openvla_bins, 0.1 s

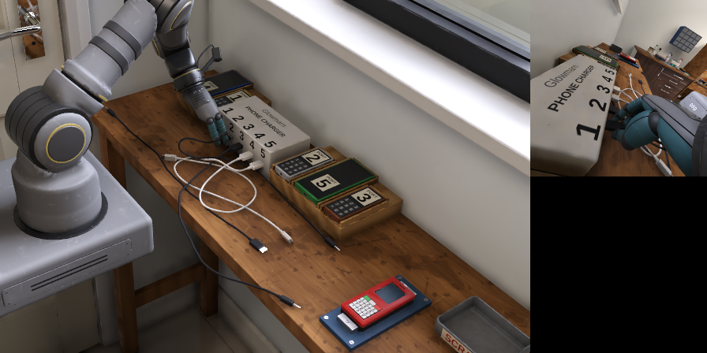R -91 -79 1530, 27 72 64, 32 56 -76, 1, tips 7 37 101, 19 55 106, 3 45 105. Base. Camera 1689, 5 -80 -60

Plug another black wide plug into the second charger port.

128 128 128 129 131 129 0 128 128 128 128 128 128 128 128 128 128 128 128
